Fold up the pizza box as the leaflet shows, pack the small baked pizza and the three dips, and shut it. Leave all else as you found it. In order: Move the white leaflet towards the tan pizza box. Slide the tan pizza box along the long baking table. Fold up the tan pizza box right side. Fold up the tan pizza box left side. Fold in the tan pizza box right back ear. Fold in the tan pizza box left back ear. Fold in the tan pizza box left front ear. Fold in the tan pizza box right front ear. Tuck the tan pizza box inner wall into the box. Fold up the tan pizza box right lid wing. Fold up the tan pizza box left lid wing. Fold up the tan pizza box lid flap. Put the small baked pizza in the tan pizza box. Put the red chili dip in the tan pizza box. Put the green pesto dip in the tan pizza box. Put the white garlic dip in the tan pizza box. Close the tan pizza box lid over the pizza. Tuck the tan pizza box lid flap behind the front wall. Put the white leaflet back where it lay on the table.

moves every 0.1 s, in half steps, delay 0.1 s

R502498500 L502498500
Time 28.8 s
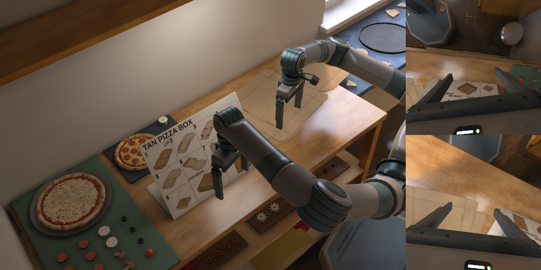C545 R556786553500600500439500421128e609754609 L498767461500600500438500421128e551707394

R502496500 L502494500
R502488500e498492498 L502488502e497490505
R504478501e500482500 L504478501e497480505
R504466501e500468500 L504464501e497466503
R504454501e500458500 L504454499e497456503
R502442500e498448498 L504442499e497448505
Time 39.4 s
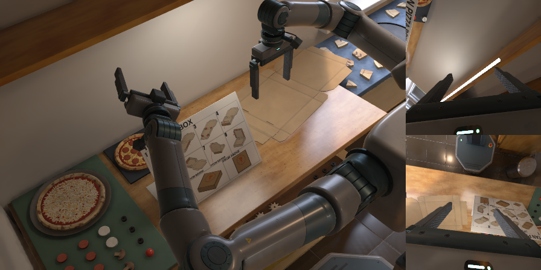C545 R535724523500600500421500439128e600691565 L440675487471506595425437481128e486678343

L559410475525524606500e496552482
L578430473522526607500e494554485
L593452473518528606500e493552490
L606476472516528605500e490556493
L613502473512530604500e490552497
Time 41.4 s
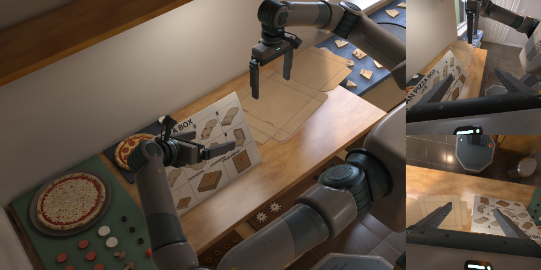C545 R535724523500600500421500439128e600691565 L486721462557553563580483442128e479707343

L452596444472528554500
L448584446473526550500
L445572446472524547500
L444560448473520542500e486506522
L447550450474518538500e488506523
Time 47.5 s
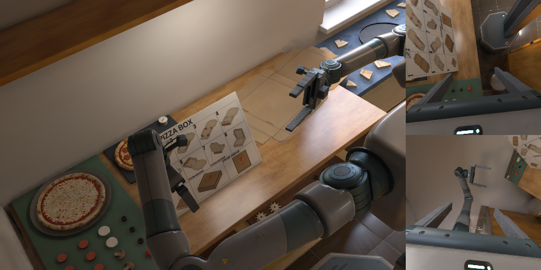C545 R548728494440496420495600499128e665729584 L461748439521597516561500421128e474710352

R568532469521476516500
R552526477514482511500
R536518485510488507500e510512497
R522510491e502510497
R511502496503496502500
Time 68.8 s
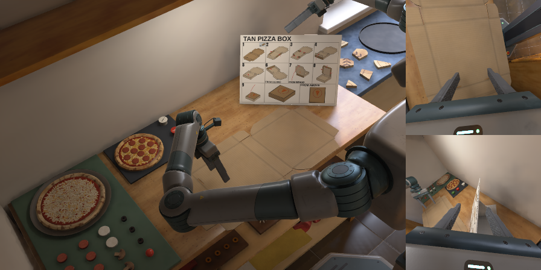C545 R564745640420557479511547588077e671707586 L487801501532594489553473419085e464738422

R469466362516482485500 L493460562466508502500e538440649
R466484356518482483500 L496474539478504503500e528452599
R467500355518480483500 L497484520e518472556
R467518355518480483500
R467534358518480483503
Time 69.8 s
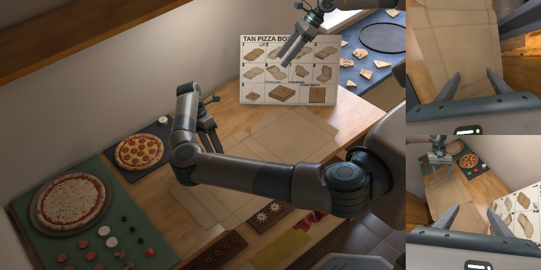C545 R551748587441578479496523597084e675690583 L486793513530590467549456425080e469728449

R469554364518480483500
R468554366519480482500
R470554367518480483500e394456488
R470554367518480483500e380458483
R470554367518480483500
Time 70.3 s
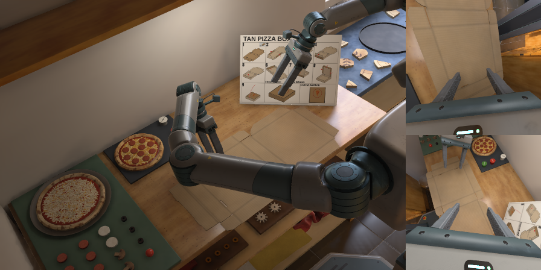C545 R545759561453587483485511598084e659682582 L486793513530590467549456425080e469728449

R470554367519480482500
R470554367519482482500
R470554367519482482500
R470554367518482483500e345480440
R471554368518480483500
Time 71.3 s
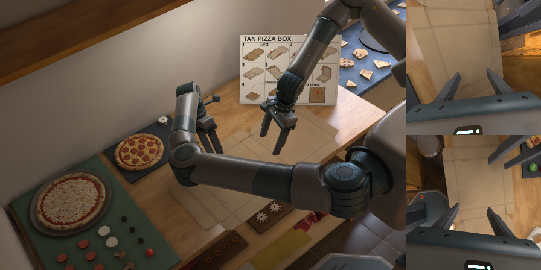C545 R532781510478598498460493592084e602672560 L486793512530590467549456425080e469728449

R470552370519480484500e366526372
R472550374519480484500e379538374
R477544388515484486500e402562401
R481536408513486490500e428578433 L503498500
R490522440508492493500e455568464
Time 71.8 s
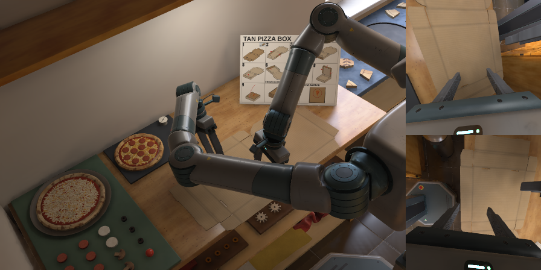C545 R526792485489599508448487584084e576677535 L486793512530590467549456425080e469728449

R496510469
hold
hold
hold
hold
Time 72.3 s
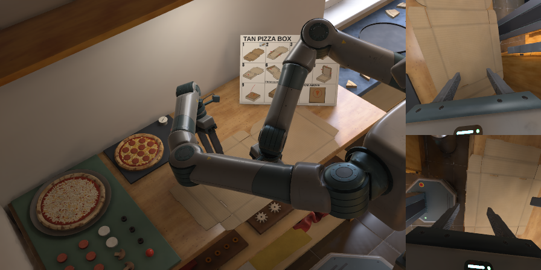C545 R524795477492599511445486582084e571685531 L486793512530590467549456425080e469728449

hold
hold
R504500501 L504498501
R506500502 L507498500
hold
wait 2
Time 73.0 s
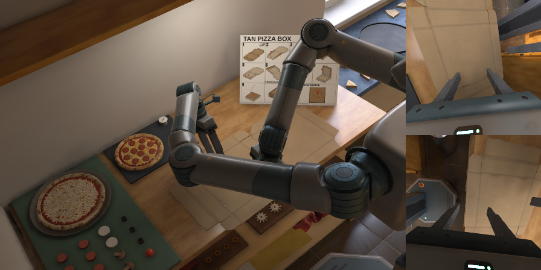C545 R525795478492599511445486582084e571685531 L486794512530590467549456425080e469728449

L503498500
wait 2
L506520499514496505511
L510542497528494509522
R503498500 L512558497540490513500
L514564495545490514511
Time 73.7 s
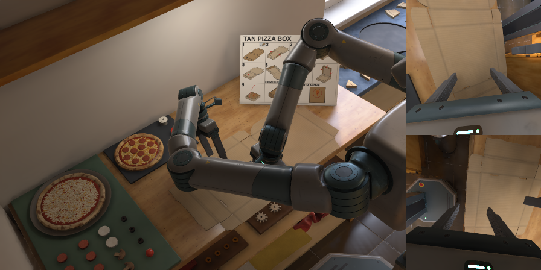C545 R525795478492599511445486582084e571685531 L487798513528593475552464423102e468730446

L514562498546488515500
L516562499546490515507
L516552499540490513500
L513544500533492510500
L510538500521494506500
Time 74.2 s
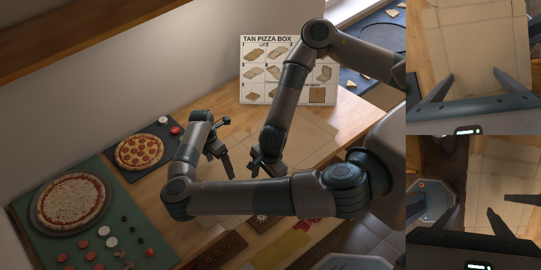C545 R525795478492599511445486582084e571685531 L489810512519598505560493420120e464737426

L506538499
L503534500
L503528500502500501500
L502516494502504501500
L501508488502506501500
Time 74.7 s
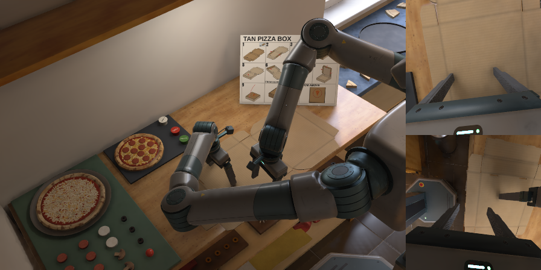C545 R525795478492599511445486582084e571685531 L489817512516598513561500421120e464741421

L501506478500510500500
L498506473500512500500
L497506470500512500500
L498506473499512502500
R501498496 L500506480499508502500
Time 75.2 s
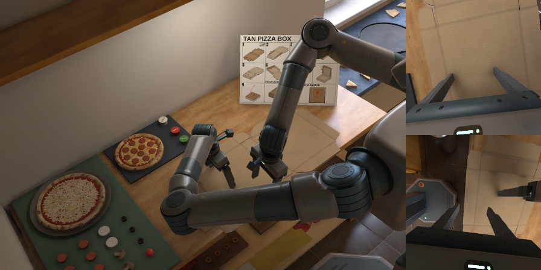C545 R525795478492599511445486582084e571685531 L489817509518598512557500417120e464741418

R499498494500502500500 L501504488
L502486494
R501498496 L502468494
L502452497
L503446500500500500494
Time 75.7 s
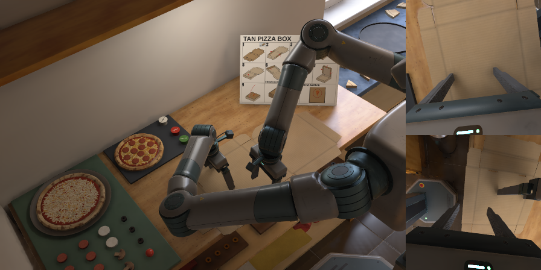C545 R524795477492599511445486583084e570686531 L489815507517598511554500416120e463740416

L503454502494502498500
L499462504485502496486
L497464510475502494500
L496460512467502490490
L495454514463502490500
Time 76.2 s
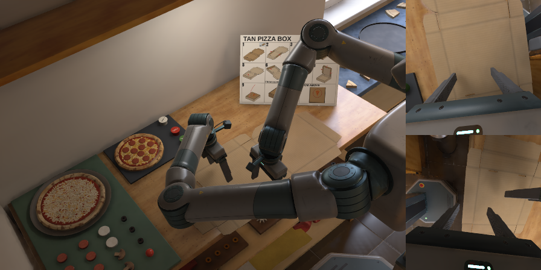C545 R524795477492599511445486583084e570685530 L488807508520598503554492416095e463736420

L495450514460504490491
L496446515460504490500
L496448515460504490494
L498452513464502491500e529472594
L497460510470502493500e525466579
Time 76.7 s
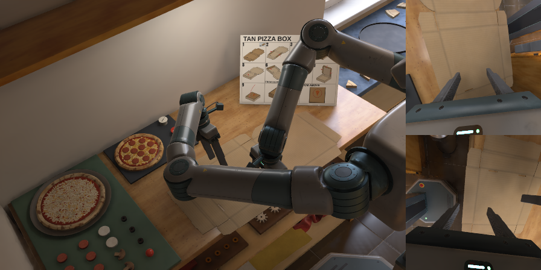C545 R524795477492599511445486583084e570685530 L487797511528593477550466421080e466731439

hold
L500484503
hold
hold
hold
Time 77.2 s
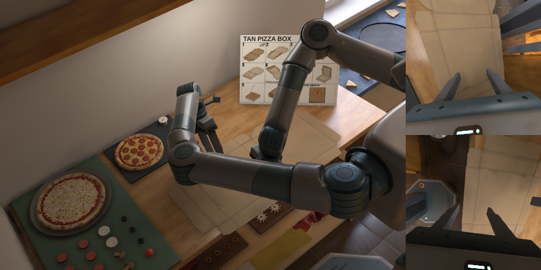C545 R524795477492599511445486583084e570686530 L486793512530590467549456424080e469727449

R503528502500498500500e497550518 L505526496500498500469e501500506
R506560505500496500500e497592528 L508554493500498500460e503510502
R508586506500494500500e497620530 L507578490500496500460e504524501
R507594508e501624528 L507584490500496500460
R505584506e503610520 L507576490500496500460e506528502
R503570502e505598516 L506564492e508534499
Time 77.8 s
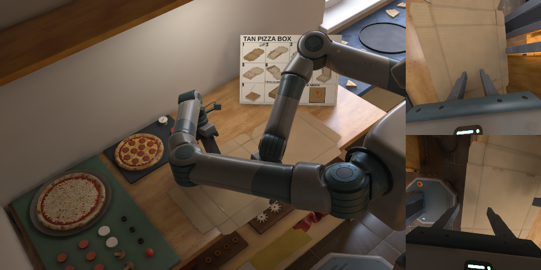C545 R525806478492599511443487581084e570700534 L487803511531589467550456425038e469729449

R503554502e508578513 L505554494
R502542501e509564512 L504552495
R502526501e507544508 L504548498
R500512503 L503542500
R494504511 L503528500
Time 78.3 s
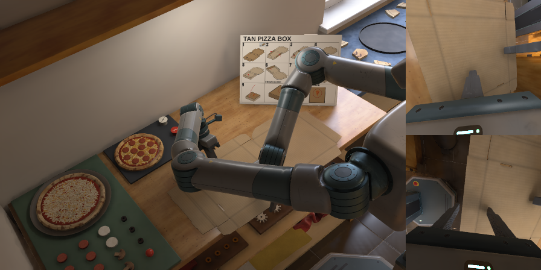C545 R525817478492599511443487581084e571716537 L487815510531589468550456426000e471735449

R488500519
R488496519
R492488514 L501518498
R493474510
R492462514 L501518498502498501500
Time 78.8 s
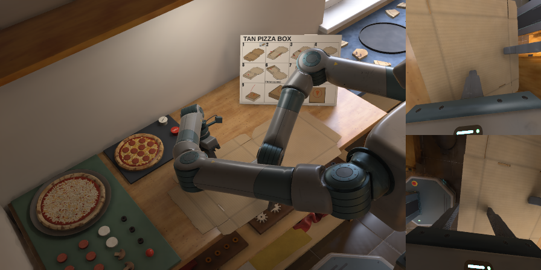C545 R524817480492599511443487581085e572717538 L487817510531589468550456426000e471736450

R487454520
R482450527
R479450532
R475458536
R469474544499500502500
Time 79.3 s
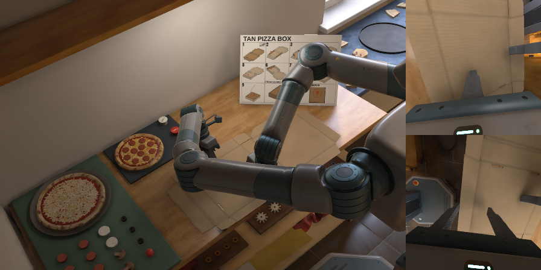C545 R522810483493599510442487581086e573712540 L487817510531590468551456426000e471736450

R463492552497500500492
R464516551492500497500
R473534542490502493467
R480540533490502493500
R484540528494502495500
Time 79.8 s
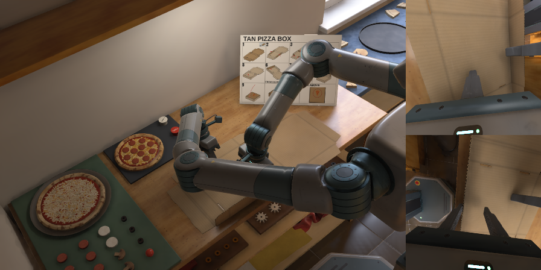C545 R517809490496600505442493581049e575713543 L487817510531590469551457426000e471736450

R491530518
hold
hold
R497514508503500502500
hold
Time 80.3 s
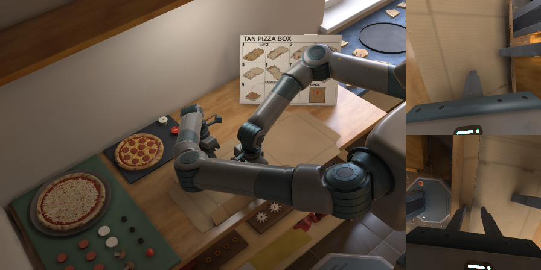C545 R515812492499600501442498581046e576717544 L487817510531590469551457426000e471736450

hold
hold
hold
hold
hold
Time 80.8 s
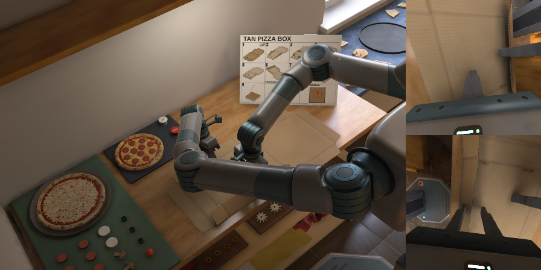C545 R515813493499600501442498581046e576717544 L487817510531590469551457426000e471736450

hold
R498484506
R498460506
R500442507
R498438506505500504487 L505514494
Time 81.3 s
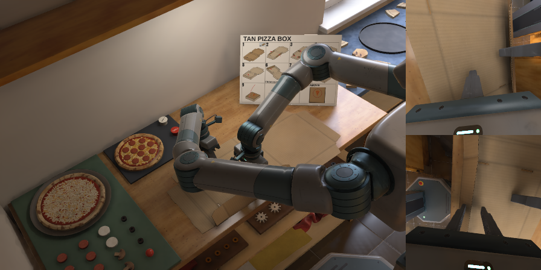C545 R515811493499600501442498581046e576716544 L487817511531590469551456426000e471736449

R499452502511500508500 L505500494
R493470500521500516489 L505482494
R492482497530500520500 L505468494
R491488496535500524488 L504460498502500501528
R492488497536500525500 L502460514507500508500
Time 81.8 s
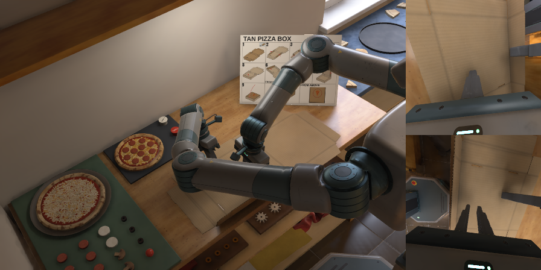C545 R513803494492599511443487581021e575708543 L487816510531590468551456426000e470735448

R491494498534500525500 L500472533515500514538
R492514501527500520500e476506465 L496482545520500520500
R493538500519500514491e482550477 L496486552523500522528
R493556500514500511500e490582487 L493486555525500524500e499490502
R494564498511500508500e494596491 L493486555525500524528e499484504
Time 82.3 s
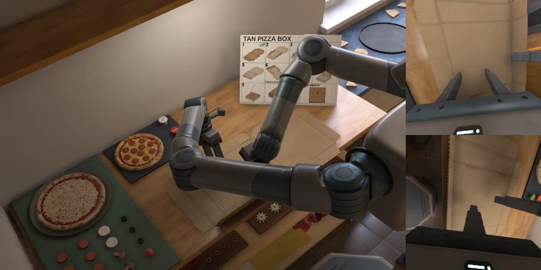C545 R511804493478593531446462575000e570705536 L486810516523595477554468423085e469731448

R496562499e497586490 L495486554525500524500
R498558499e502578494 L494484551525500524515
R501554498e505570496 L495486546522500521500
R503548500e508568499 L497488538518500516500
R503534500e509552502 L499492524512500511500
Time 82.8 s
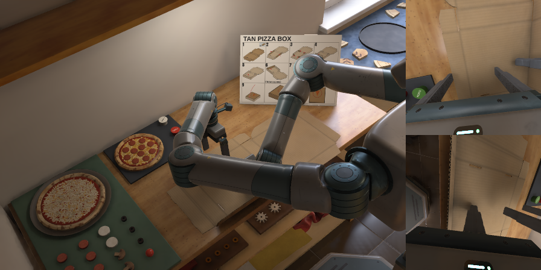C545 R510816493475590535448457574000e570721534 L485808526507599492558490419128e469727448

hold
hold
hold
hold
hold
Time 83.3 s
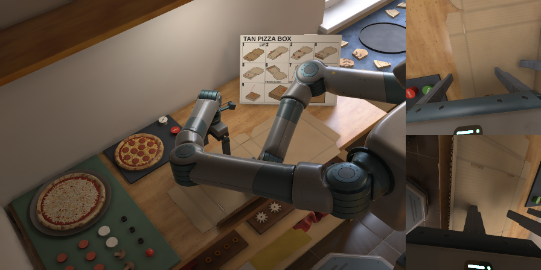C545 R510817493474589536448455573000e571726534 L484807529502600497558497419128e469727448

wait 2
L499500502
hold
L499500502
hold
L500500500
R503526500
hold
L500502500
R500526503 L499518502
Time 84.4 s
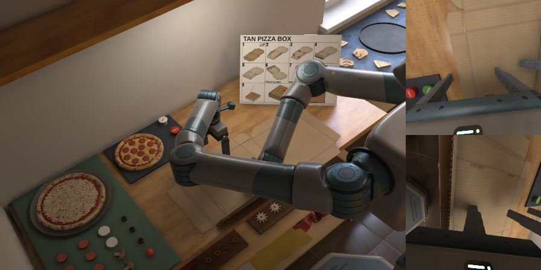C545 R510817493474589536448455573000e571726534 L484807529502600497558497419128e469727448

R498526506 L495538504
L498550503
L499554502
L500546500
L502536497
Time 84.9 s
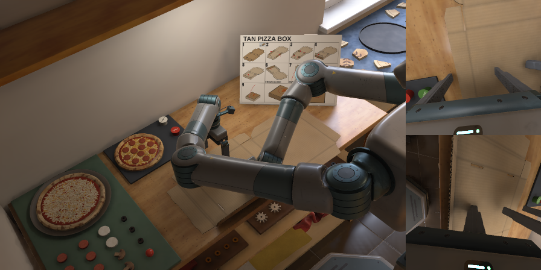C545 R510817493474590536448456573000e571726534 L484813530502600497558496419128e470731449

L509522484
L515510476
L515504476
L512498484
L510488487
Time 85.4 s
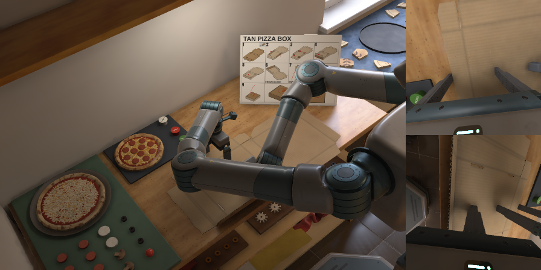C545 R510817493474590536448456573000e571726534 L485818528501600499558498419128e469733447

L510476487
L512466484
L512464484
L502480497
L492500514
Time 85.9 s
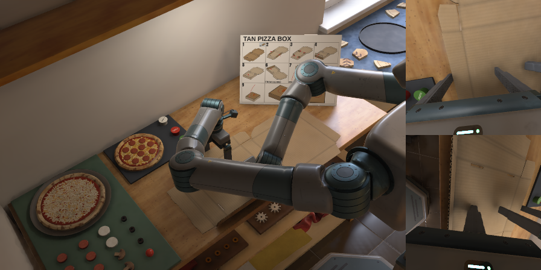C545 R510817493475590535448456573000e571726534 L485813527501600499558499419128e468731446

L488524519
L491538516
L501536498
L509522484
L510504483
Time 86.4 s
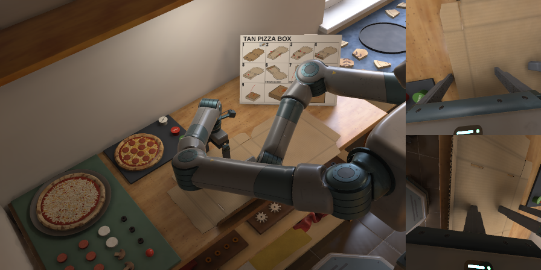C545 R510817493474590536448456573000e571726534 L484817529502600497558497419128e470733448

L508494486
L508482489
L510472487
L512464484
L514460481
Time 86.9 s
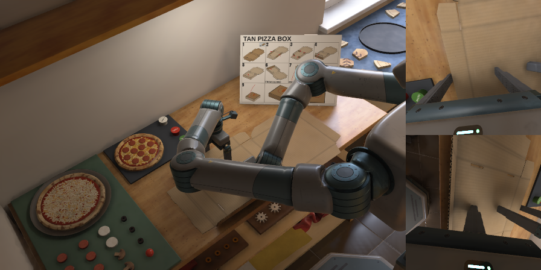C545 R510817493475590535448456573000e571726534 L485815527501600499558498419128e469732446

L517460478
L520464473
L528476459
L536488449
L531502456
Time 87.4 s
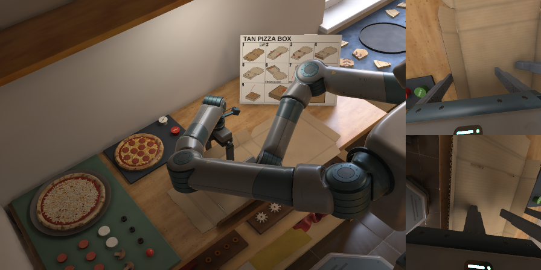C545 R510817493474590536448456573000e571726534 L488808524501600499558498419128e467729443

L520512470495500496467
L507520488
L499524502495500496460
L498526503495500496464
L499528502497500498470
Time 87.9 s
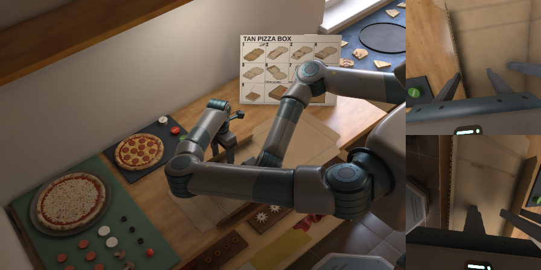C545 R510817493474590536448456573000e571726534 L491809519501600499558498419075e466729440

L500532500
L501538498
L501536498
hold
L502528494
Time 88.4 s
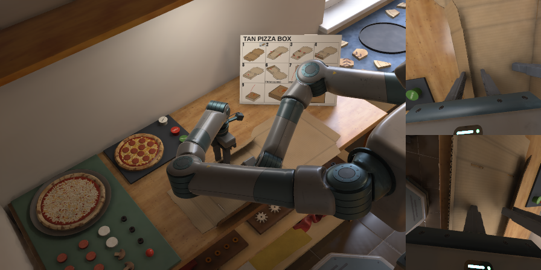C545 R510817493474590536448456573000e571726534 L490812521501600499558499419045e467731441

hold
hold
hold
hold
hold
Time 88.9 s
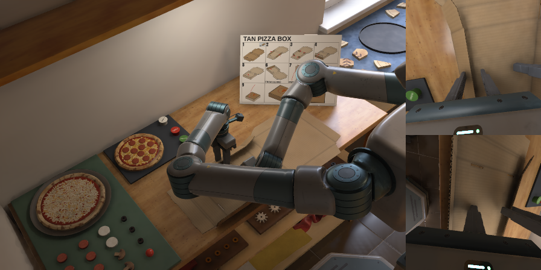C545 R510817493474590536448456573000e571726534 L490813521501600500558499419045e467731441

hold
hold
hold
hold
hold
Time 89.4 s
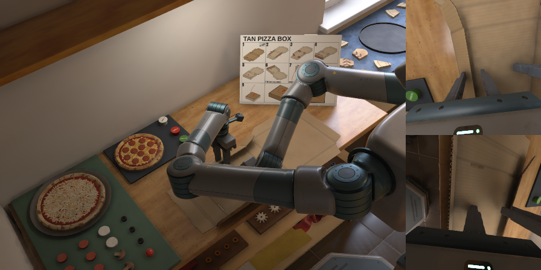C545 R510817493474590536448456573000e571726534 L490813521501600500558499419045e467731441

hold
hold
hold
hold
hold
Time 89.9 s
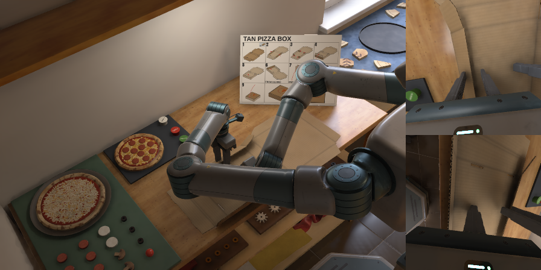C545 R510817493474590536448456573000e571726534 L490813521501600499558499419045e467732441

hold
hold
L501520496
R500522507 L498520499
R500500507
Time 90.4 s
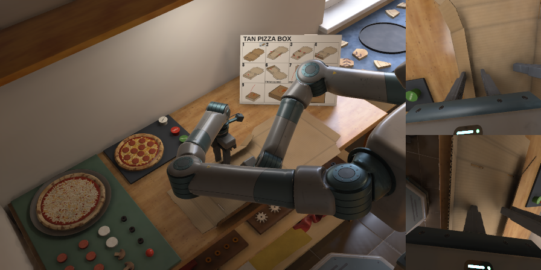C545 R510817493474590536448456573000e571726534 L490813521501600499558499419045e467732441

R500474507
R500456507
R502442507498500499521
R528434506486500495500
R552430511473498490540
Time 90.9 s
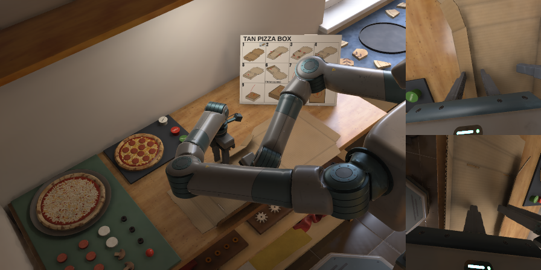C545 R509812494475590535448457574000e571722536 L489814522501600499558498419045e467732441

R571426519464498485520 L506512492
R583428520458496483514
R598440506460498483500
R612456491466498485506
R625476474474498488500
